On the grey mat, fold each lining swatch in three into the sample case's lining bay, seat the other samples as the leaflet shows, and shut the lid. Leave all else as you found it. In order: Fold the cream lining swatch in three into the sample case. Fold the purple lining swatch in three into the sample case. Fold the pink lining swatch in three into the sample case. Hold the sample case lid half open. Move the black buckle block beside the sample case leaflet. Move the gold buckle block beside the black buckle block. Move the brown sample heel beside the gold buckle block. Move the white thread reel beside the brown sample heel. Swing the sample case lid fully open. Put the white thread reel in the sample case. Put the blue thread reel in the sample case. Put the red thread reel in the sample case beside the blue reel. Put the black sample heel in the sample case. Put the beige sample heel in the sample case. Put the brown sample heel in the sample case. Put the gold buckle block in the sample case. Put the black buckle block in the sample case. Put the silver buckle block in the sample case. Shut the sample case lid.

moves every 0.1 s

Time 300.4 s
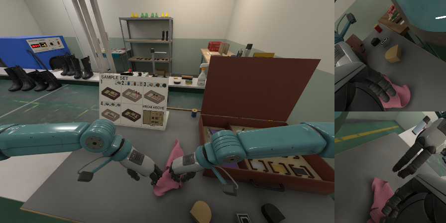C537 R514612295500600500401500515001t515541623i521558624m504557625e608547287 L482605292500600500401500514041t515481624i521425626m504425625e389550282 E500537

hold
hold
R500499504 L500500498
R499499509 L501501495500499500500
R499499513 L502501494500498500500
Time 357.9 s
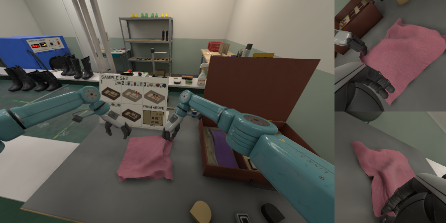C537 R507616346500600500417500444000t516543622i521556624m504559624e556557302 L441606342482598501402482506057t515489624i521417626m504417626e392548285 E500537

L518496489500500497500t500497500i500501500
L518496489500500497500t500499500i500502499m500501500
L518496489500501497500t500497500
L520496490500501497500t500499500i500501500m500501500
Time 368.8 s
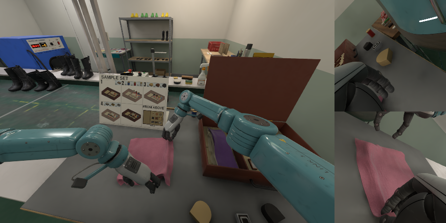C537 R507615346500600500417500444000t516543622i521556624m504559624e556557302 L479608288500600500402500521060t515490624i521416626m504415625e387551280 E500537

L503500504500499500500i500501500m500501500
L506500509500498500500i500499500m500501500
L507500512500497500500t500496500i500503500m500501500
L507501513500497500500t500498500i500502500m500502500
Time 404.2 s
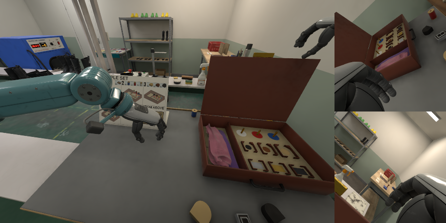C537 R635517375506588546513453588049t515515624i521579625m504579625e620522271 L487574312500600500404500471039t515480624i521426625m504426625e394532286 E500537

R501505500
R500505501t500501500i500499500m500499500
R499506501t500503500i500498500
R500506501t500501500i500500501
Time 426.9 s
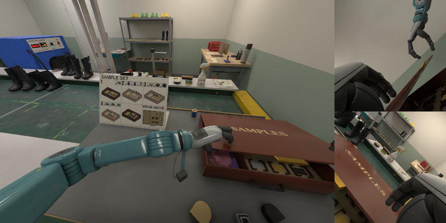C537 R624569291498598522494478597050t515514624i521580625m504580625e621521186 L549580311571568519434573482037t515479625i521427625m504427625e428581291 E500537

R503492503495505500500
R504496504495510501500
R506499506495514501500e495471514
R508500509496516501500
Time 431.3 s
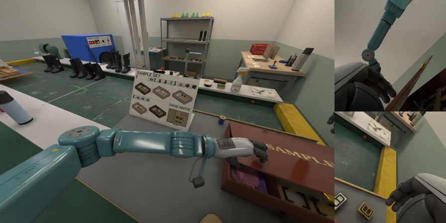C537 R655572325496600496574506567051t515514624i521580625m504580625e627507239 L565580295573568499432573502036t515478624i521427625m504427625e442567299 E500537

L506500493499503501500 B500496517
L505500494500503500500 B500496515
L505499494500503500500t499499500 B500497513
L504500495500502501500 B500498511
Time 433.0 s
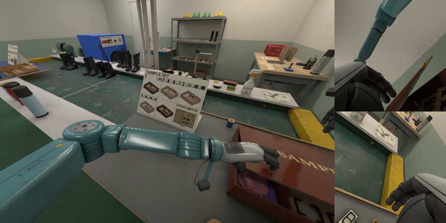C537 R656576330498600494577506564054t515512624i521581625m504581625e626507245 L568580290573568494432573506037t515479624i521427625m504427625e446562300 E500537

R502522516498504497500
R501524515498505497500t500498500i500502500m500502500
R500526512498505497500 Lt500498500
R500527508499504497500t500498500i500502500m500502500
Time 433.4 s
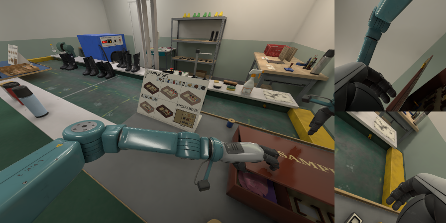C537 R656587335502600490581504558058t515510624i521583625m504583625e623510257 L568580290573568494432573506037t515480625i521427625m504427625e446562300 E500537

R500529506499503498500 Lt500497500
R499529504499502499500t500498500m500502500
R499529503499502499500t500499500i500501500m500501500
R499527502t500499500i500501500m500501500
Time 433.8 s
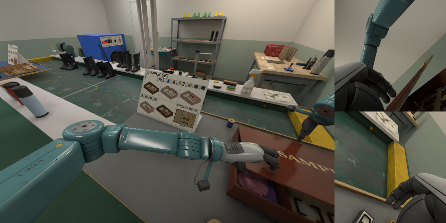C537 R656600337503599489584503555061t515509625i521584625m504585625e621514265 L568580290573568494432573506037t515479625i521427625m504427625e446562300 E500537

R500524502500502500500
R500520501499502500500
R500512500
Lt501497499
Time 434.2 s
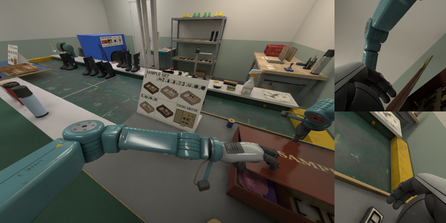C537 R656607337503599488585504553061t515509625i521585625m504585625e620519269 L568580290573568494432573506037t515479625i521427625m504427625e446562300 E500537

hold
hold
hold
R500502500
R500505500 Lt500499500
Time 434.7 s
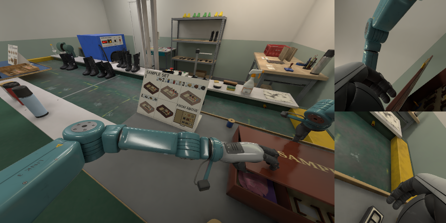C537 R656607337503599488585504553061t515509625i521585625m504585625e620519269 L568580290573568494432573506035t516478624i521427625m504427625e446562300 E500537

R500506500
R500506500
R500506500e497500503 Lt499499500
R500505500
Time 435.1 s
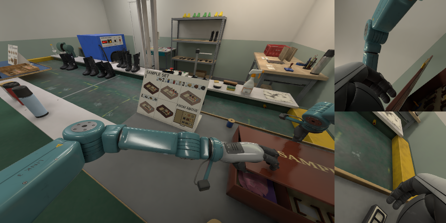C537 R656610337503599488584504553061t515509625i521585625m504585625e620520271 L568580290573568494432573506036t515478624i521427625m504427625e446562300 E500537

R500505500500500499500
R500506500t500501500i500499500 Lt500499500
R500506499m500499500
R500505500
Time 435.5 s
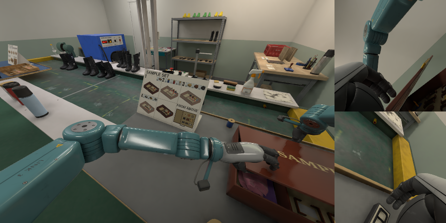C537 R656612337504599488584503553060t515509625i521584625m504585625e619521272 L568580290573568494432573506036t515478624i521427625m504427625e446562300 E500537

R500506500
R500506500
R500506499
R500505500 Lt500499501
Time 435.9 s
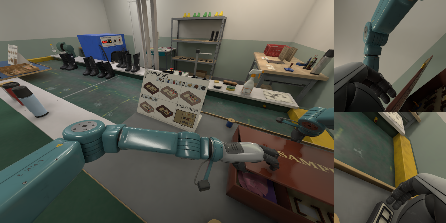C537 R656615337504599487584503553060t515509625i521584625m504584625e619522273 L568580290573568494432573506036t515479624i521427625m504427625e446562300 E500537

R500506500
R500506500501500500500
hold
hold
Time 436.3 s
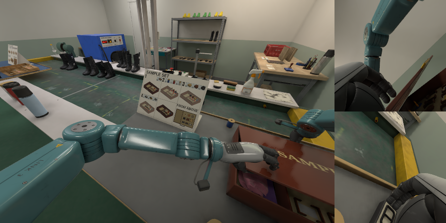C537 R656617337504599488584503553060t515509625i521584625m504584625e619523273 L568580290573568494432573506037t515479624i521427625m504427625e445562300 E500537

R500500500 Lt500498499
Lt500497499
Rt500502500i500498500m500498500
Rt500503500m500499500
Rt500501500m500499500
Rt500504500i500497500m500499500
Rt500509499i500494500m500497500
Rt500503500i500498500m500497500
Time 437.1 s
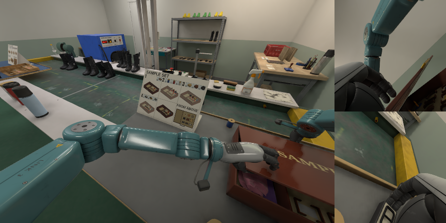C537 R656617337504599488584503553049t515516624i521579625m504582625e619523273 L568580290573568494432573506036t515479624i521427625m504427625e446562300 E500537

Rt500503500i500497500
Rt500508499i500493499m500496499
Rt501515498i500490499m500495499
hold
Rt501515498i499489499m500494500
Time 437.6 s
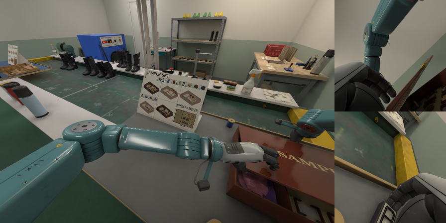C537 R656617337504599488584503553046t515518624i521578625m504579625e619523273 L568580290573568494432573506036t515479624i521427625m504427625e446562300 E500537

hold
Rm500494499
Rt501515497i500489498
hold
hold
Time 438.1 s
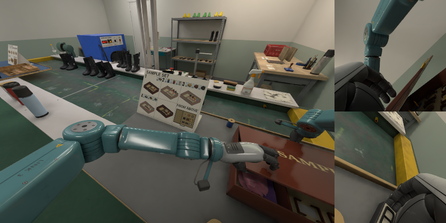C537 R656617337504599488584503553045t515517624i521576625m504578625e619523273 L568580290573568494432573506036t515479624i521427625m504427625e446562300 E500537

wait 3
Lt500499500
hold
hold
R500491500
R500481500
R500474499
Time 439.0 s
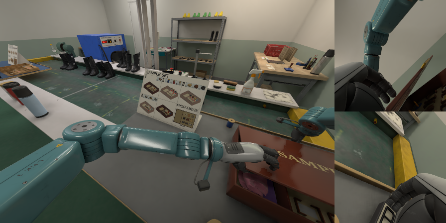C537 R656613337504599489584503554045t515517624i521576625m504578625e619521272 L568580290573568494432573506036t515479624i521427625m504427625e446562300 E500537

R501470499
R501467500
R501464499
R502462497499498500500
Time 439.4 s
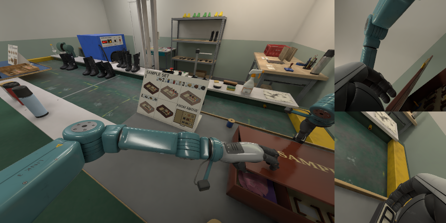C537 R656599337504599489584503553045t515517624i521576625m504578625e620514266 L568580290573568494432573506036t515479624i521427625m504427625e446562300 E500537

R503461495499496500500e502483483
R503461490500495500500
R503461485500495500500 Lt501498499
R504463479499495500500
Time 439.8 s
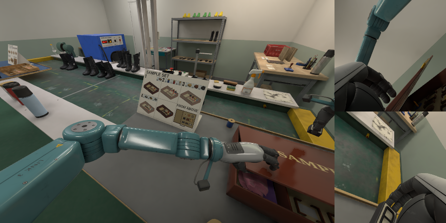C537 R657582333505599489581503559045t515517624i521576625m504578625e623507256 L568580290573568494432574506036t515479624i521427625m504427625e446562300 E500537

R505465476499494500500
R505467474500494500500 Lt500499500
R505470473500496501500e503492466
R505474476499496501500
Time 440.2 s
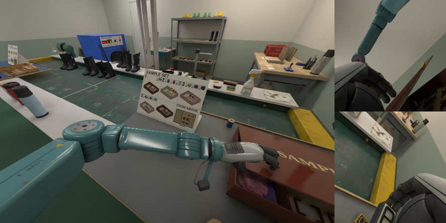C537 R659567322505599489576503565045t515517624i521576625m504578625e625504240 L568580290573568494432573506036t516478624i521427625m504427625e446562301 E500537

R504478480499497500500 Lt500499501
R502487488
hold
Lt500498500
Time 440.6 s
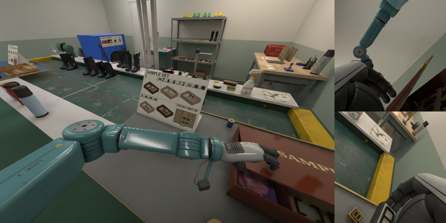C537 R661561316506599489574503567045t515517624i521576625m504578625e625502234 L568580290573568494432573506037t515480625i521427625m504427625e446562301 E500537

Lt500497500
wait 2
Lt500497499
R502500498
R503500495
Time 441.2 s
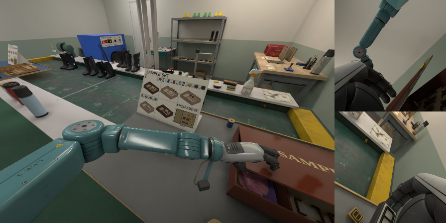C537 R661561316506599488574504567045t515517624i521576625m504578625e625502233 L568580290573568494432574506036t515478624i521427625m504427625e446562300 E500537

R505501491500501500500
R506501489e505507489
R508502486500502500500e507510487
R508504484e507511485
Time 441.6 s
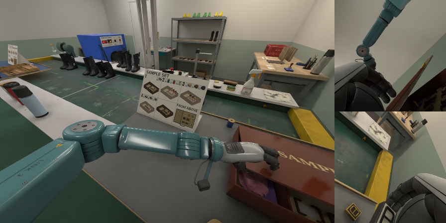C537 R663562311506599488575503566045t515517624i521576625m504578625e627505229 L568580290573568494432574506036t515478624i521427625m504427625e446562300 E500537

R507505483500502500500e506512484 Lt499499500
R506507483e506514484
R505509484e507516484
R502512485e507518484
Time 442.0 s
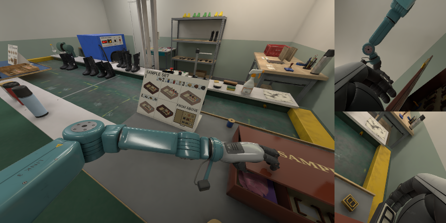C537 R666565304505599488576503565045t515517624i521576625m504578625e630511222 L568580290573568494432573506036t515479624i521427625m504427625e446562300 E500537

R499513488e507521486
R496514492499498500500e507523489
R493514497500496500500e507524492
R489512501500495500500e507526495
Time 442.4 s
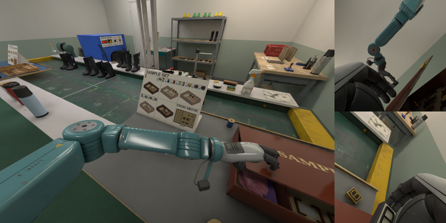C537 R665571300506599489574503567045t515517624i521576625m504578625e633520217 L568580290573568494432573506036t515479624i521427625m504427625e446562300 E500537

R486510505500494500500e507527499 Lt500499500
R483507510499492500500e506525503
R482503514499492500500e506526510 Lt501499500
R481499517500492500500e505524514
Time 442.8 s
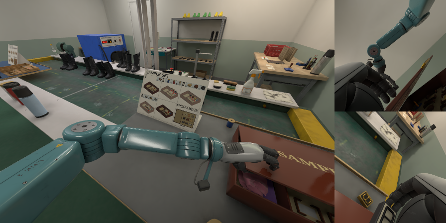C537 R658574304507599489567504574045t515517624i521576625m504578625e636532218 L568580290573568494432573506036t515479624i521427625m504427625e446562300 E500537

R481496520500493500500e504519518
R481493521500494500500e503515522
R482490523500496500500e503512525
R484489523500497501500e501509527
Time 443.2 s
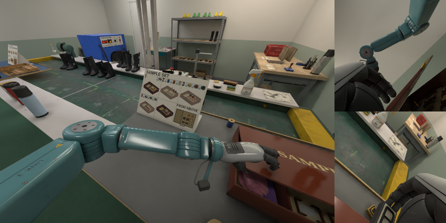C537 R650571313508599490560504580045t515517624i521576625m504578625e637538227 L568580290573568494432573506037t515479624i521427625m504427625e446562300 E500537

R485487522500498500500
R486486520500499500500
R488486518e499499522 Lt500498501
R490487515e497495518 Le500496500
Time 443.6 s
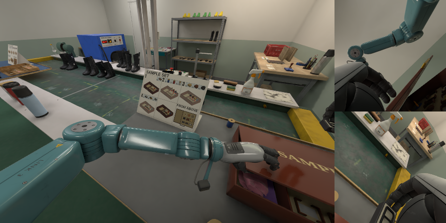C537 R644566322508599490558504581045t515517624i521576625m504578625e636540239 L568581290573568494432573506037t515479624i521427625m504427625e446562300 E500537

R492489512
R494491509
R497495505 Lt500498499
R499497502
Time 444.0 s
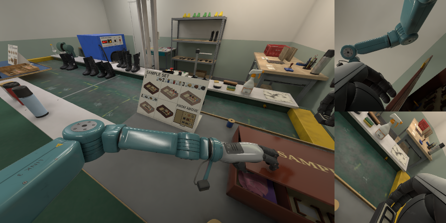C537 R641562326508599490558504581045t515517624i521576625m504578625e635539244 L568581290573568494432573506037t515479625i521427625m504427625e446562300 E500537

hold
hold
Lt500498500
hold
R495500502500498500500
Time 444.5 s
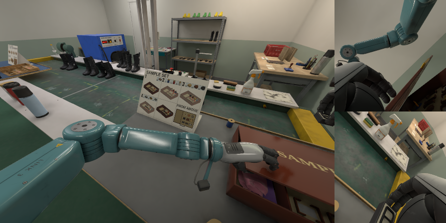C537 R641562326508599490558504581045t515517624i521576625m504578625e635539244 L568581291573568494432573506036t515478625i521427625m504427625e446562301 E500537

R487500506500495500500
R480501510500493500500
R477501512501492501500
R475501513501491501500 Lt499499499
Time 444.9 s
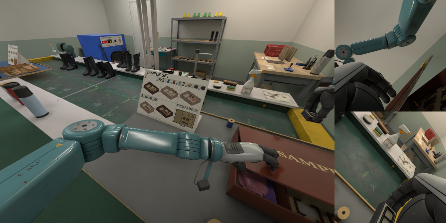C537 R632562331508599491549504587045t515517624i521576625m504578625e634539247 L568581291573568494432573506036t515478625i521427625m504427625e446562301 E500537

R473502513500490501500e497497511
R471503514500489501500e497496512
R470503515501489501500
R469504516501488501500 Lt500499500
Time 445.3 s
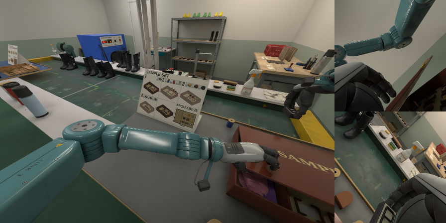C537 R619563337508599493534504594045t515517624i521576625m504578625e633538252 L568580290573568494432573506036t515479624i521427625m504427625e446562300 E500537

R469504516500487501500
R468505515500487501500
R467506515501487501500 Lt500499501
R468507515501486501500
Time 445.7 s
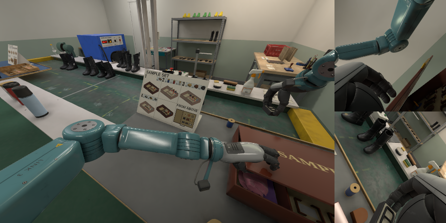C537 R605566344509600495515503599045t515517624i521576625m504578625e630538259 L568580290573568494432573506037t515479624i521427625m504427625e446562301 E500537

R468507515500485501500
R468508515500485502500
R469509514500485502500 Lt501497500
R469509512501485501500
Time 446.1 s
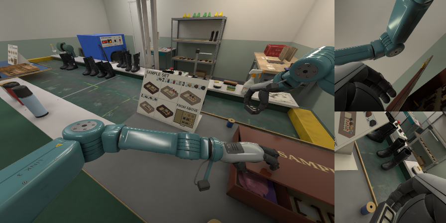C537 R591569350508600497492504600045t515517624i521576625m504578625e626539266 L568580290573568494432573506037t515480625i521427625m504427625e446562301 E500537

R469510510501484500500e492501513
R468512507500483500500 Lt500497499
R468514504500483500500
R467516501500483500500
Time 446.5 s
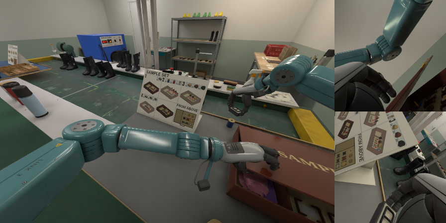C537 R578575353508600499467504594045t515517624i521576625m504578625e623540272 L568580290573568494432573506036t515478624i521427625m504427625e446562301 E500537

R467517499500483501500
R469518497500484501500
R470518496500484500500
R472518496500484500500
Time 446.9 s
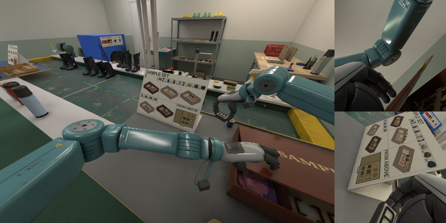C537 R564582352508600501445504584045t515517624i521576625m504578625e620544276 L568580290573568494432573506036t515478624i521427625m504427625e446562301 E500537

R473518496500485500500
R476518496500487500500e493505507
R477518497500490501500
R479517497500493501500
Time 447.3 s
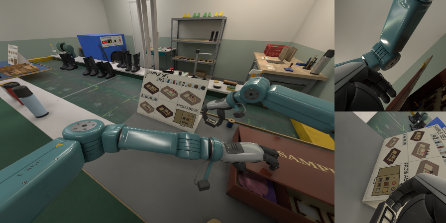C537 R553590351507600502431503573045t515517624i521576625m504578625e616547280 L568580291573568494432573506036t515478624i521427625m504427625e446562301 E500537

R481518496500494500500
R483517497500494500500
R483517497500494500500 Lt501499500
R485516496500495500500
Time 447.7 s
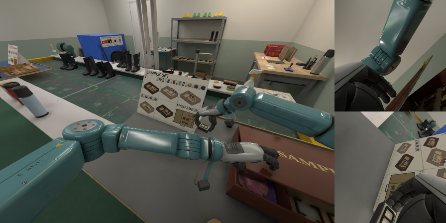C537 R546598349507600503425504566045t515517624i521576625m504578625e613551282 L568580290573568494432573506036t515478624i521427625m504427625e446562301 E500537

R487515496500495500500
R489514496500496500500
R490513497500496500500 Lt500499501
R492509498500497500500
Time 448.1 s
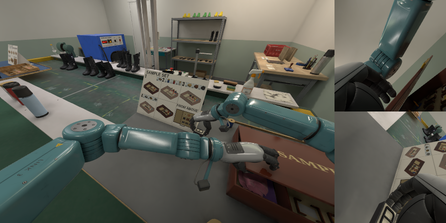C537 R541604348507600503421504561045t515517624i521576625m504578625e611554284 L568580290573568494432573506037t515479625i521427625m504427625e446562301 E500537

R496505499
hold
hold
R501499500 Lt500498499
hold
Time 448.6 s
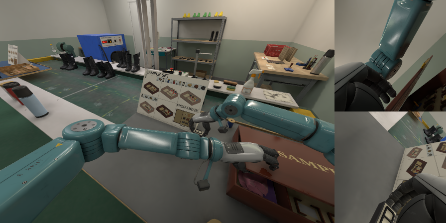C537 R540605347507600503421504561045t515517624i521576625m504578625e610555284 L568580290573568494432573506037t515479625i521427625m504427625e446562301 E500537

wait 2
R500499501 Lt500498500
hold
R500499500
hold
R501501499
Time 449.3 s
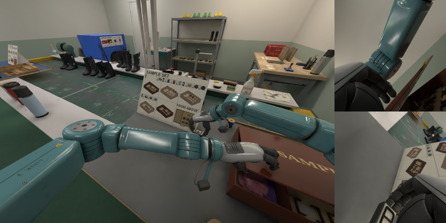C537 R540604348507600504421504561045t515517624i521576625m504578625e610555284 L568580290573568494432573506036t515479624i521427625m504427625e446562301 E500537

R500505500
R500510500
R500514500
R500516499
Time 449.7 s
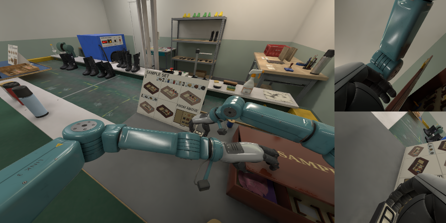C537 R541608348507600504421504561045t515517624i521576625m504578625e610556284 L568580290573568494432573506036t515479624i521427625m504427625e446562301 E500537

R500511499
hold
R500500500
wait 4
R499500500
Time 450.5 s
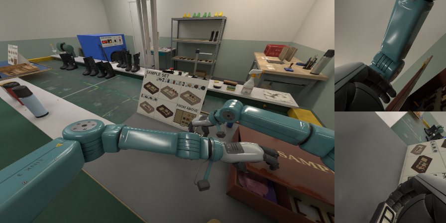C537 R541611347507600504421504561045t515517624i521576625m504578625e610558284 L568580290573568494432573506036t515479624i521427625m504427625e446562301 E500537

hold
hold
hold
R500502500
R500504500
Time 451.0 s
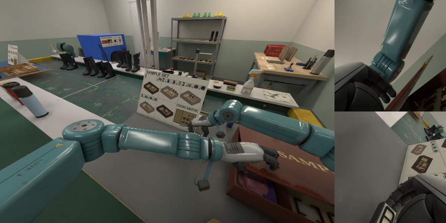C537 R540611348507600504421504561045t515517624i521576625m504578625e610558284 L568580290573568494432573506036t515479624i521427625m504427625e446562301 E500537

R500505500
R501505500
R501506500
R501506500
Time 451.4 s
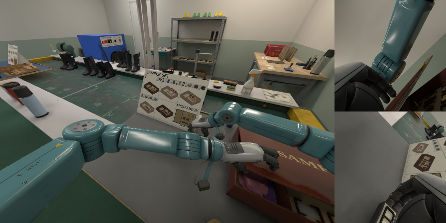C537 R541614348507600503421504561045t515517624i521576625m504578625e609559284 L568580290573568494432573506036t515479624i521427625m504427625e446562301 E500537

R500506500500500501500e500499500
R500505500
R500505500
R500506500
